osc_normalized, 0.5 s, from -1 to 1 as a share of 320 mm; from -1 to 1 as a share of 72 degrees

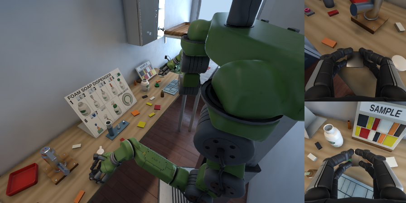R 228 -710 131, 71 -7 -70, -10 -100 -1, 0, tips 18 -9 145, 18 7 145, -18 17 148, -18 -17 147. L 535 130 27, 74 16 -65, 21 -98 0, 13, tips 18 16 144, 18 -13 143, -18 -29 146, -18 29 146. Base. Camera 221 406 712, 7 -77 -63, -100 -7 -2

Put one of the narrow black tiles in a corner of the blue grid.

[-0.352, -0.126, -0.145, 0.074, 0.242, -0.270, 0.99, 0.000, 0.008, -0.006, 0.000, -0.011, -0.009, 0.000, -0.014, -0.007, 0.000, 0.014, -0.008, 0.000, 0.000, 0.000, 0.000, 0.000, 0.000, 0.80, 0.000, 0.000, 0.000, 0.000, 0.000, 0.000, 0.000, 0.000, 0.000, 0.000, 0.000, 0.000, 0.000, 0.000, 0.000]
